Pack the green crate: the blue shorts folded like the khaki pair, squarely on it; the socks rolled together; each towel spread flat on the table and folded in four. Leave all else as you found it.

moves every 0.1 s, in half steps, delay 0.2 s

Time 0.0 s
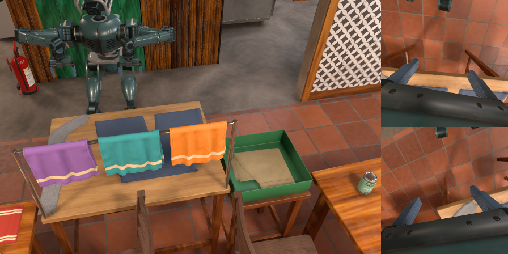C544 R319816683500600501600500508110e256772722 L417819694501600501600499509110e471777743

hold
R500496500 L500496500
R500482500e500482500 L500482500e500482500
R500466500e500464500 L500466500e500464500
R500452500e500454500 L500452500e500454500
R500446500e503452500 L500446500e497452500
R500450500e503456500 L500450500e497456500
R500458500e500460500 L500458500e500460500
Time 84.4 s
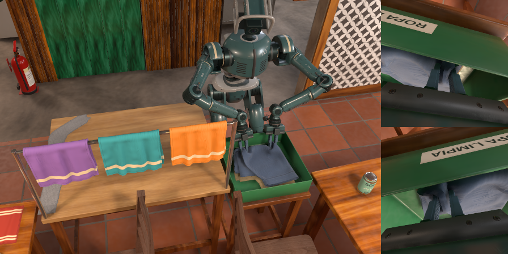C544 R583873587515593465597494525021e510784605 L627871598502593463598506521021e690792644

R479500495501502504517 L522500504502500496518
R470498492502502503500 L531496505503500498500
R463492492507500503500 L535490508507498500500
R469478495509500503500e480470507 L530478508510498500500e520472511
R480464499513500505500 L519464506513500501500
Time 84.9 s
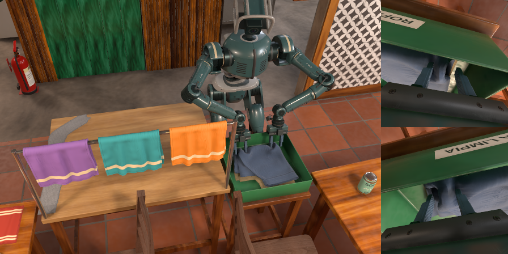C544 R577872586511594469597496524047e506782606 L634871599504595468598503522048e694790646

R490450502513502505500 L511452505514500500500
R492446506513502505503 L506446505514500500500
R493444505511500505500 L505444507510500500500
R493446505 L505446507507500500503
R492446506504500502500 L505446507
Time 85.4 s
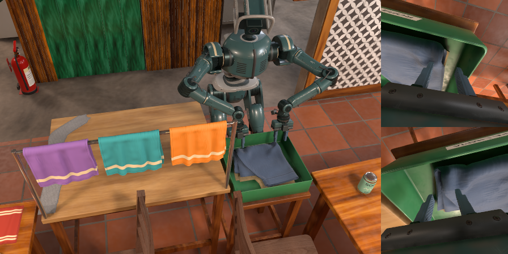C544 R573860586507598479597498523050e503773607 L637859601503598479598502522048e697781647

R492448506 L505448507503498500503
R492448506504500502500 L506448508503498500500
R492448506502500503504 L506448508503500500500
R491448509 L505448511504500499500
R491450511503500500500 L504448512504500499504
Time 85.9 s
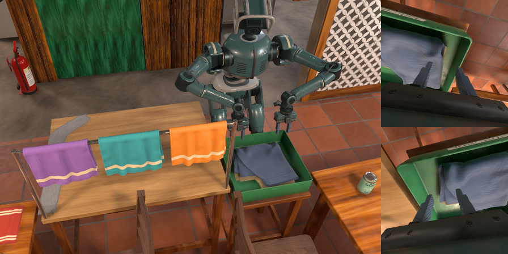C544 R571846588505598482597499523054e499766610 L638845603503598481597501523052e700774650

R491448511 L504448512
R492448510503502500503e488470514 L504448512
R491448511502502503500 L503448515503500500500
R489448512502500503500 L503448515504500499503
R490450514503500500500 L503450515
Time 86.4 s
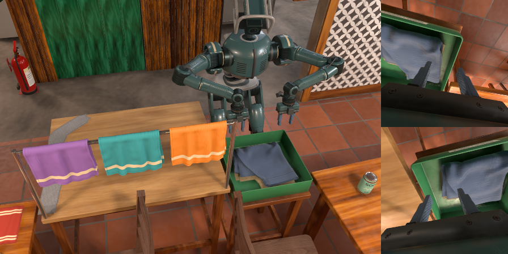C544 R569832590504599484597499522057e495759614 L639831607503599484597501523056e702768653

R490452514503500500503 L503450515
R494460512 L503460515503500500500
R494470509501500502500 L502470510
R496484505 L501484504
hold
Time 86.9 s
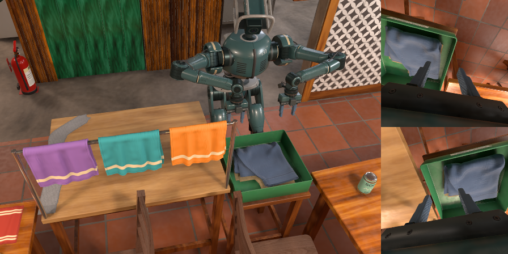C544 R567821594504599485597500523060e492755617 L640820611503599486597500522059e703763655

hold
hold
B497500500
B488499500
B476498500
R500498503500500500500 B463496499
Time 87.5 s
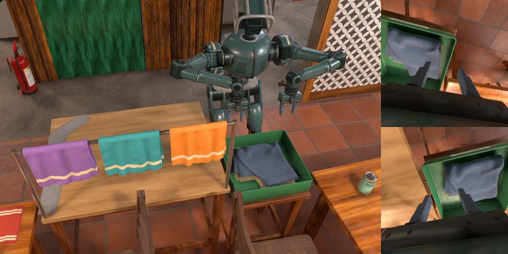C544 R566821595503599486597500523060e491755619 L639819612503599487597500522059e702763657

B452495499
B444494499
B438494499
B434494499
B433494499
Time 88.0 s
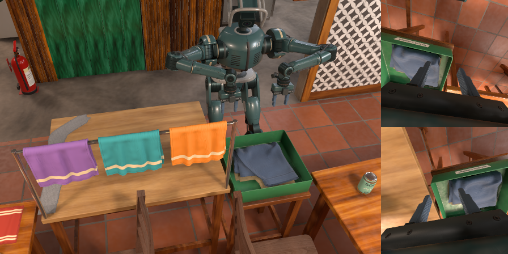C544 R557821619503599486597500522060e483755643 L630819636503599486598500522059e694763680

B435494499
R500500500 B439494499
B446495499
B455496499
B466497499
